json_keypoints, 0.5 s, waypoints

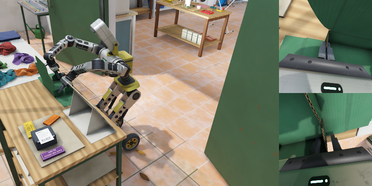R 487 -183 46, -26 -2 -97, 11 -99 0, 34. L 553 69 52, 74 8 -67, 10 -99 0, 2. Base. Camera 919 1727 1114, -47 -69 -55, -84 54 6
{"right": {"points": [518.1, -179.9, 161.5, 484.4, -155.9, 45.6, 490.2, -209.8, 45.4]}, "left": {"points": [464.7, 59.9, 132.9, 554.3, 58.2, 52.4, 552.0, 80.3, 52.4]}, "base": [0.0, 0.0, 0.000]}

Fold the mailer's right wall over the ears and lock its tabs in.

{"right": {"points": [525.2, -234.9, 221.5, 498.3, -202.0, 106.8, 503.5, -249.0, 101.9]}, "left": {"points": [465.4, 59.7, 129.5, 554.9, 59.2, 48.9, 552.8, 79.1, 48.9]}, "base": [-0.3, 0.0, 0.000]}
